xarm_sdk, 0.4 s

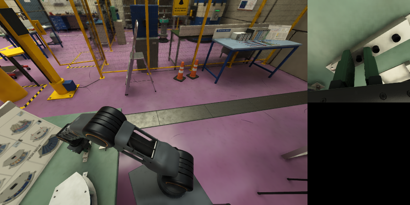R 424 392 27, 1 1 -100, 73 -68 0, 18. Base. Camera 13 130 674, 63 -32 -71, -45 -89 0
arm.set_servo_cartesian([423.6, 391.7, 26.9, 179.8, -0.6, 47.0])
arm.set_gripper_position(167)
base.move(0.0, 0.0, 0.0)

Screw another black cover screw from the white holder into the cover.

arm.set_servo_cartesian([423.5, 391.8, 29.8, 179.8, -0.6, 47.0])
arm.set_gripper_position(4)
